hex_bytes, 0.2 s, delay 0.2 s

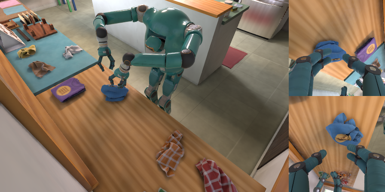R -263 761 946, 6 92 -39, 72 23 65, 46, tips 0 -32 146, 12 31 147, -12 31 147. L -184 769 791, -42 90 9, -91 -42 -5, 24, tips 0 21 144, 12 -20 148, -12 -20 148. Base. Camera 1761, 0 74 67, 100 0 0

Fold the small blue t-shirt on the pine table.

8BA81C89177E8557F597D8007F07F380081D80080081D7FE7E283D8DF8B186D67DC2A800800800800800800800800800800800800
